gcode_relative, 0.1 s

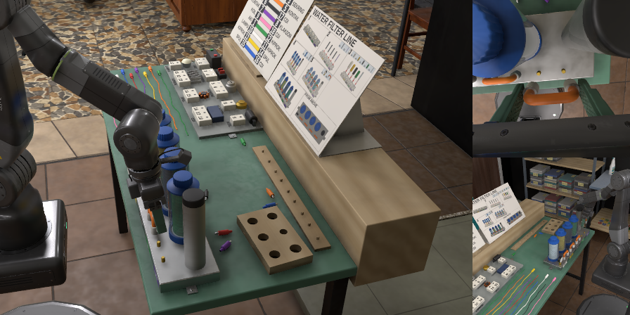R 401 -193 146, 14 1 -99, 7 -100 0, 72. Base. Camera 330 -1166 957, 21 80 -56, 97 -23 2

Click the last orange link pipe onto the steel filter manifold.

G91 G1 X-0.1 Y0.1 Z-16.2 A0.0 B0.0 C0.0 S62.1
